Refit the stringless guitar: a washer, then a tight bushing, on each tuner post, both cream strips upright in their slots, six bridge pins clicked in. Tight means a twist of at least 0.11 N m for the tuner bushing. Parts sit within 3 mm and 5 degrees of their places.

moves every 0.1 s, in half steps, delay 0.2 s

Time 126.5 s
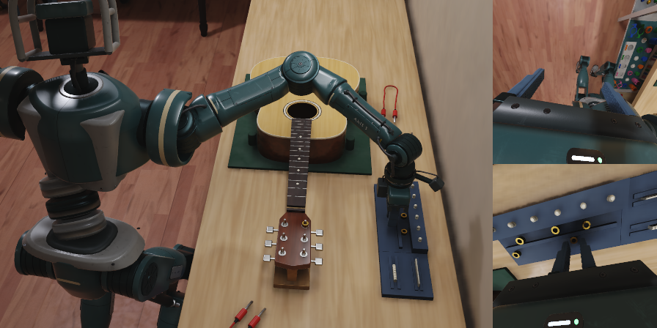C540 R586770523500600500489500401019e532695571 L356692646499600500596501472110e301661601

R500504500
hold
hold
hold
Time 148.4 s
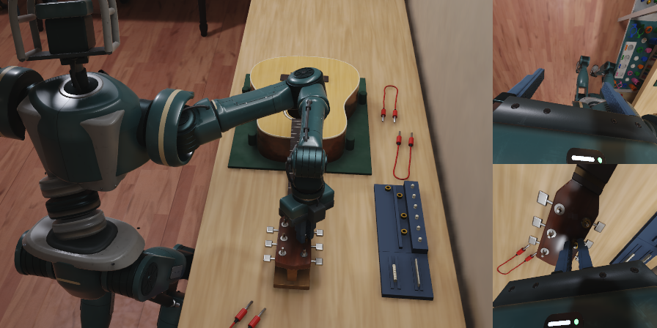C540 R531751492500600500591500542012e536702567 L356692646499600500596501472110e301661601

hold
R500500500500500500510
R500500500500500500507
hold
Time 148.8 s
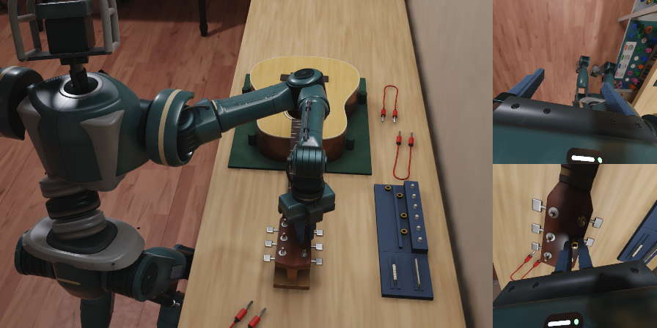C540 R531751492500600500592500538016e536703567 L356692646499600500596501472110e301661601

hold
R500500500500492500500
R500500500500452500500
R500500500500412500500
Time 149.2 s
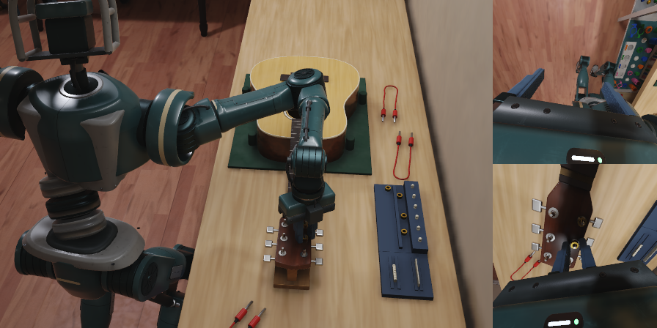C540 R531751492500600500591500541019e536703567 L356692646499600500596501472110e301661601

R500500500500394500500
R500500500500390500500
R500500500500390500500
R500500500500390500500e494478503
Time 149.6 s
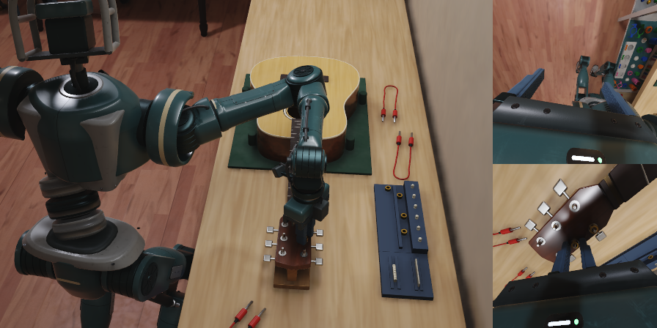C540 R531751492500600500540500592019e535700567 L356692646499600500596501472110e301661601

R500498500498390500500
R500500500500390500500
R500500500500390500500
R500500500500390500500
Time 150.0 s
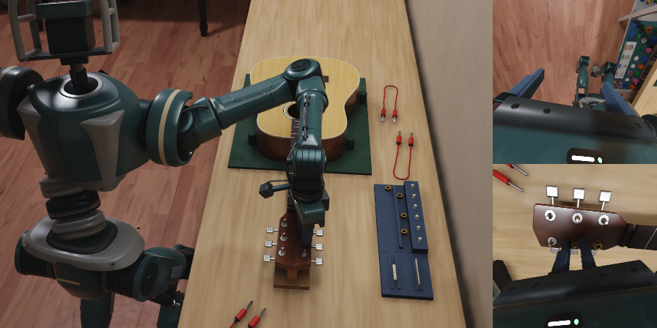C540 R531751492500600500459500591019e534696568 L356692646499600500596501472110e301661601

R500500500498390500500
R500500500500390502500
R500500500500390502500
R500500500500390500500e490472500
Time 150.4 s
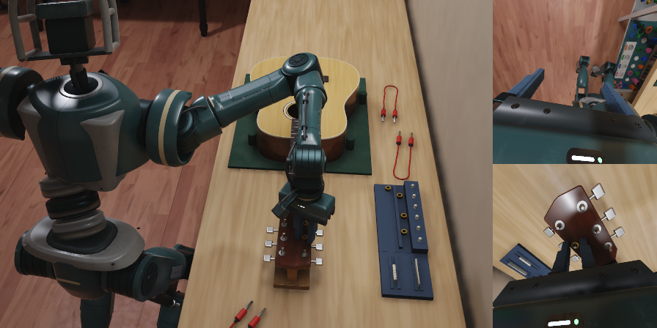C540 R531751492500600500405500531019e533692567 L356692646499600500596501472110e301661601

R500500500500390500500
R500500500500390500500
R500500500500390500500
R500500500498390500500
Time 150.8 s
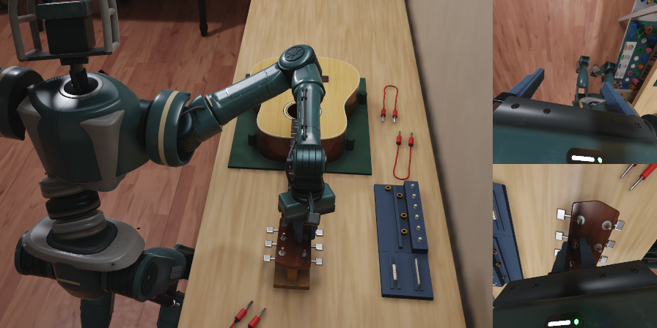C540 R531751492500600500413500451019e531686567 L356692646499600500596501472110e301661601

R500500500498390500500
R498500500500390502500e484466493
R500500500500390502500
R500500500500390500500
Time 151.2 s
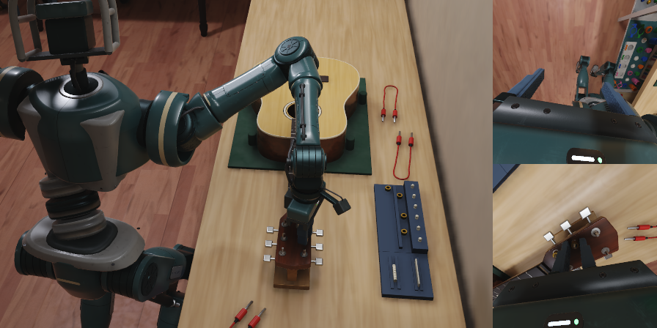C540 R531751492500600500478500402019e528680566 L356692646499600500596501472110e301661601

R500500500500390500500
R500500500500390500500
R500500500498390500500
R500498500498398500500e475462486
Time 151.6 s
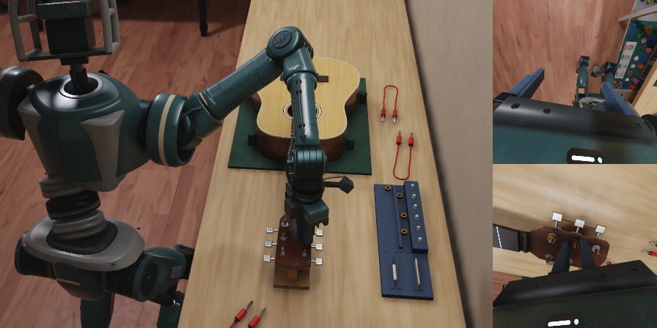C540 R531751492500600501557500418019e524672563 L356692646499600500596501472110e301661601

R500500500500438500500
R500500500500478500500
hold
hold
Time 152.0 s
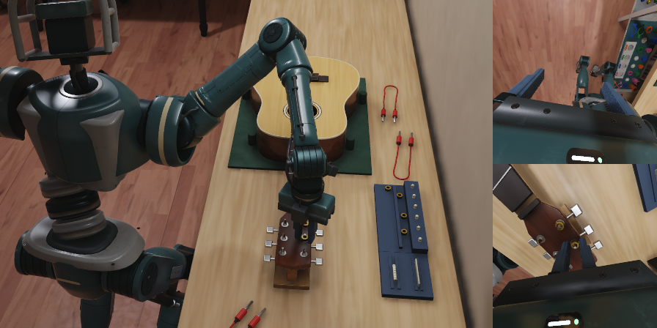C540 R531751492500600500589500455019e520667561 L356692646499600500596501472110e301661601

R500500500500500500481
hold
hold
hold
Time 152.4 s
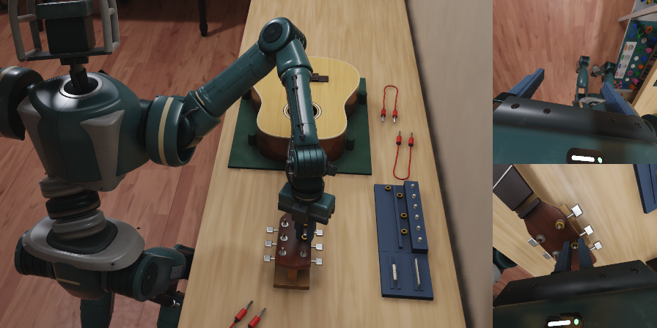C540 R531751492500600500590500456013e520667561 L356692646499600500596501472110e301661601

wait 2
R500500500500544500500
R500500500500586500500
R500500500500598500500
R500500500500598500500
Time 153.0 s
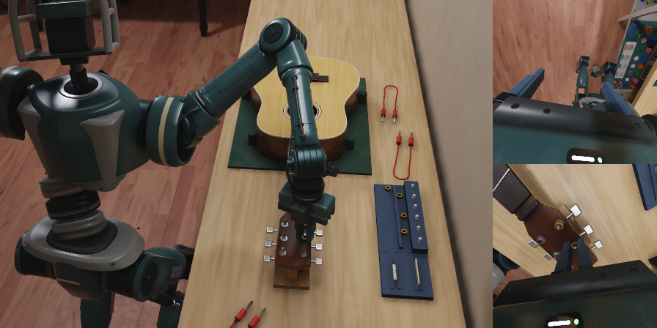C540 R531751492500600500577500436012e523670563 L356692646499600500596501472110e301661601

R500500500500600500500
R500500500500600500500
R500500500500600500500e513524506
R500500500500600500500
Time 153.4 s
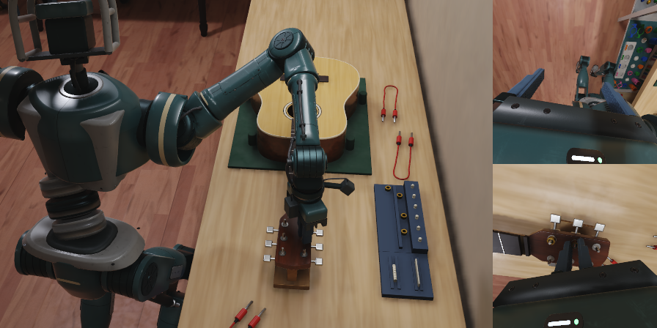C540 R531751492500600500513500401012e527678566 L356692646499600500596501472110e301661601

R500500500500600498500
R500500500500600498500
R500500500500600500500
R500500500500600500500
